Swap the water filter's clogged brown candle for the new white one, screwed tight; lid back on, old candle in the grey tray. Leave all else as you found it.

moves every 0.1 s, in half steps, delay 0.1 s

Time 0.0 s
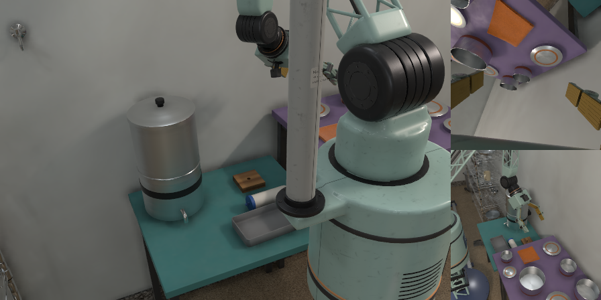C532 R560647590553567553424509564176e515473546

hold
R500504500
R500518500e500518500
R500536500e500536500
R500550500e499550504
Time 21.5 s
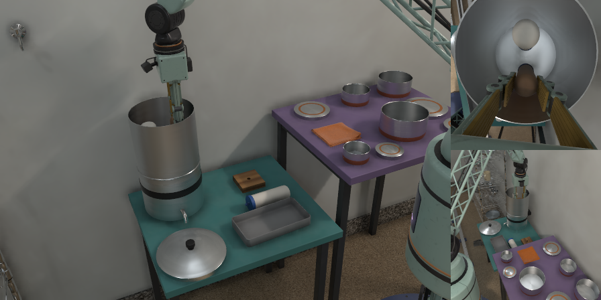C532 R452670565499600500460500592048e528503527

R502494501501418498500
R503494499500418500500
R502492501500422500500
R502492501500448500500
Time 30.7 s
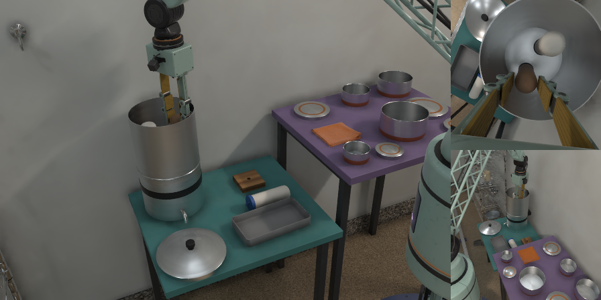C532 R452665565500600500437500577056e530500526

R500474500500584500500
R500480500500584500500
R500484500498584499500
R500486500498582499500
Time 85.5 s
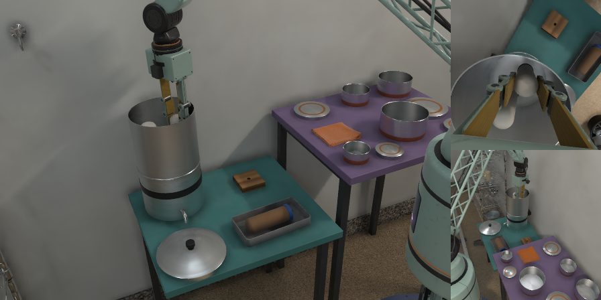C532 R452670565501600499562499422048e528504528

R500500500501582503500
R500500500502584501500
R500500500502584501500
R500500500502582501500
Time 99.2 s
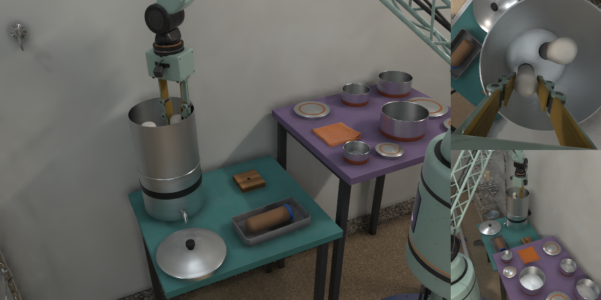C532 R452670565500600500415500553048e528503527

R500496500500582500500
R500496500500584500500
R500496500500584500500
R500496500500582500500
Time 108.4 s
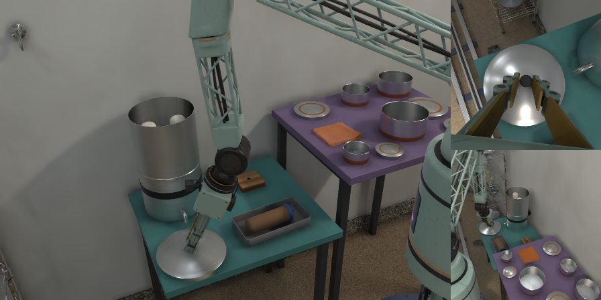C532 R462733496460591506514500599027e494537492

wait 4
R498502499
hold
hold
hold
R499492502
R499478502
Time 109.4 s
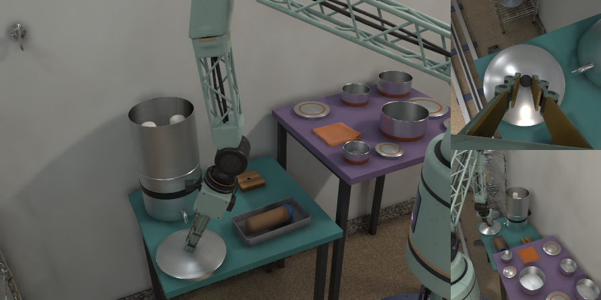C532 R462733496460591506514500599026e494537492

R500450500
R500424500
R500398500
R498384499
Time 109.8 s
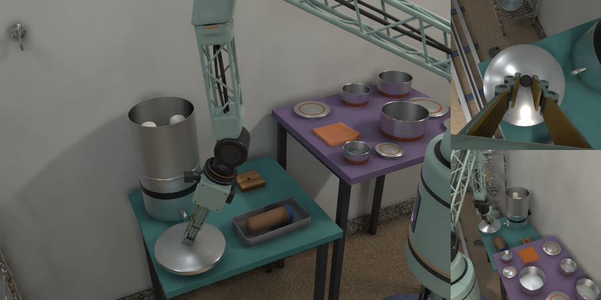C532 R462721496460591506514500599026e502523491

R500376500
R500374500
R500374500
R498374499
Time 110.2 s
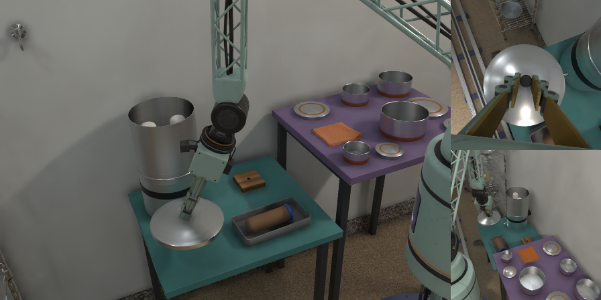C532 R462695496460591506514500599026e519499488

R500374500
R498372499
R497374501
R497374501
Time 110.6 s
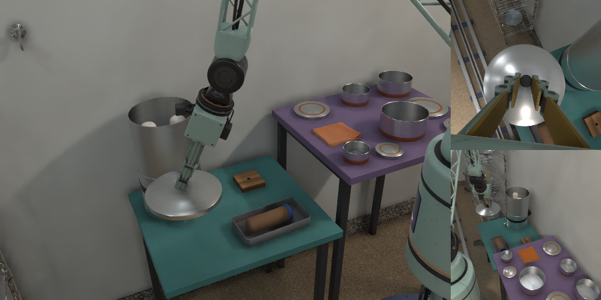C532 R462669496460592506514500599026e540479485

R497372508
R494376519500502500500
R483396551500506500500
R470424583500512500500
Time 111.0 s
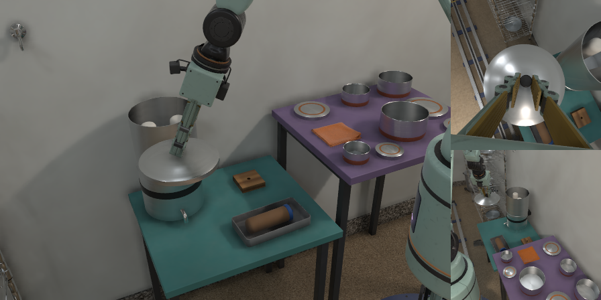C532 R462643499461592506515500599026e560466485

R462458612501514503500
R458482629503518503500
R458496640503520503500
R458500642503518503500
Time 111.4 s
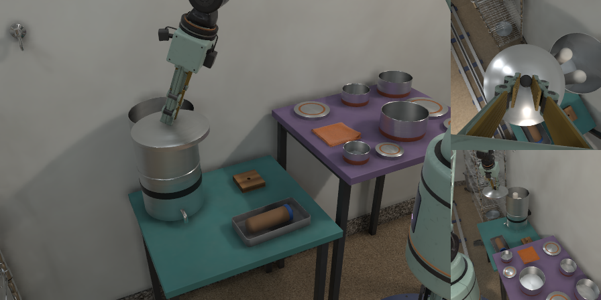C532 R455635518462592508523501597026e560467492

R460500643503518503500
R461504639505518504500
R467514622506516502500
R473522598506514502500
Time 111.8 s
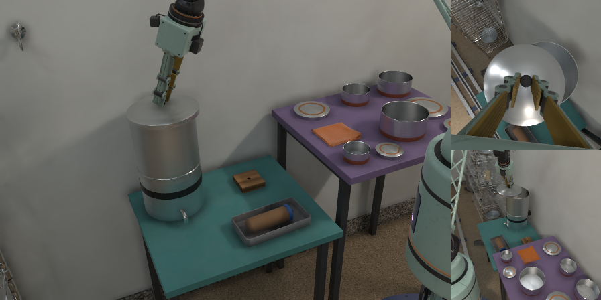C532 R445636549463592512536502593026e552475508

R483526562505510504500
R494520530505506504500
R499510508
hold
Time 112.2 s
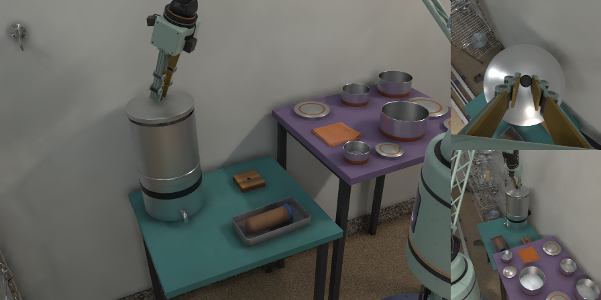C532 R443640560463592516541501591026e549478512

R500500500
hold
R500502500
R500510500
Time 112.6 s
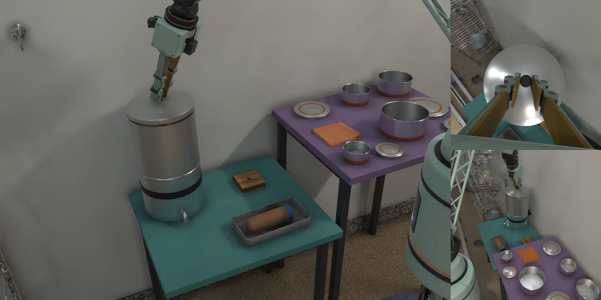C532 R442641560463591517541500591026e549479512

R500520500
R500522500
R500518500
R500512500
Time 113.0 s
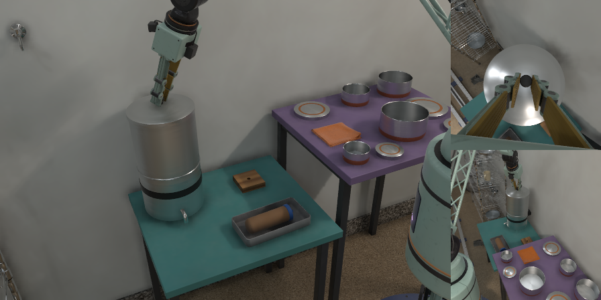C532 R442644560463591517541500591026e547480513

R500510500
hold
hold
R500504500500500500519
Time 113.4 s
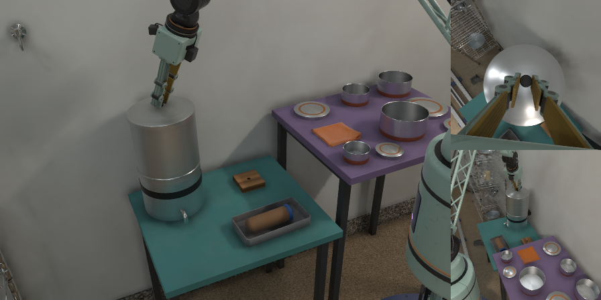C532 R442645560463591517541500591026e546481513

hold
hold
hold
hold
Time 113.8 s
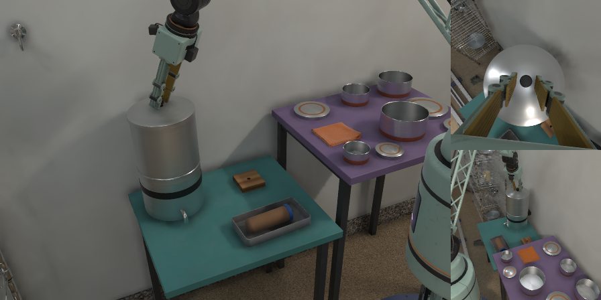C532 R442645560463591517541500591045e546481514

hold
R503500499500500500525
R505492498
R513474494
R520448492
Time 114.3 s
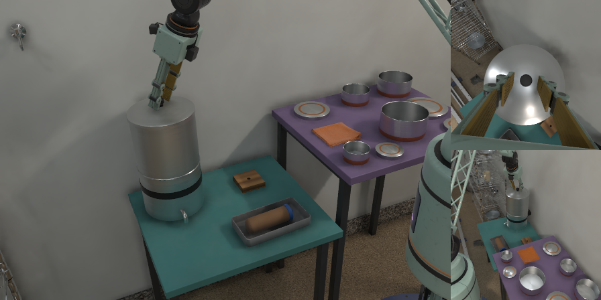C532 R443643560463591517541500591069e548479513

R525430488
R527420488
R528422486499500497500
R527424488
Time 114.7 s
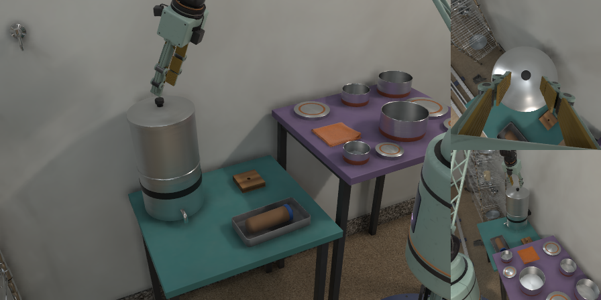C532 R448630557462591517541500591070e556472509

R522440491
R515460494
R508480496
hold
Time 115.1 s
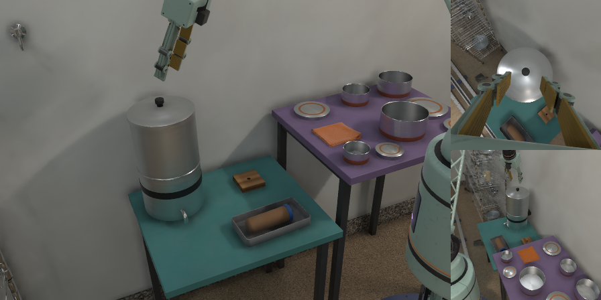C532 R453619556463591517541500591070e567465504

hold
hold
hold
hold
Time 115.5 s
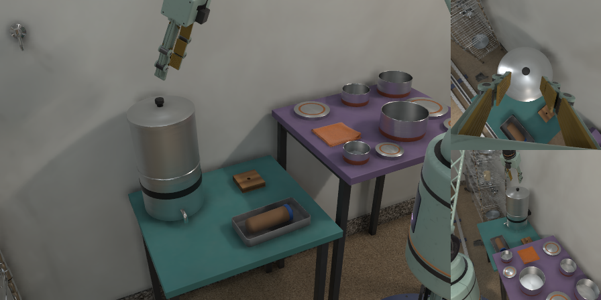C532 R453618555463591517541500591070e567465504

hold
hold
hold
hold
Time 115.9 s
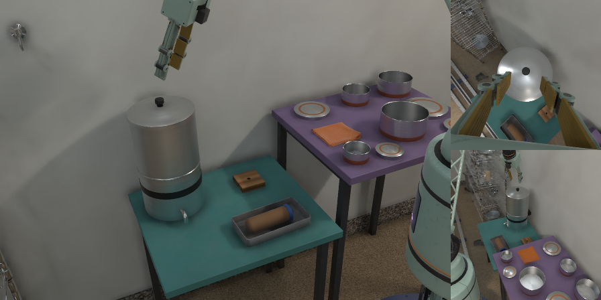C532 R453618555463592516541500591070e567465504

hold
hold
hold
hold
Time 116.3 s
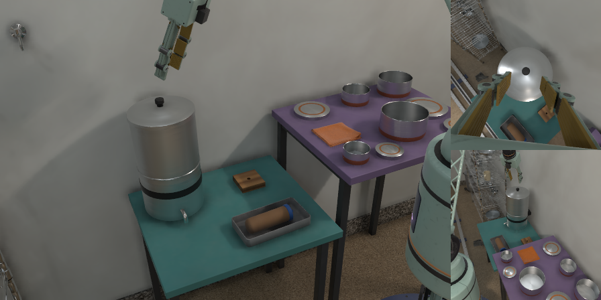C532 R453618555463592516541500591070e567465504

done
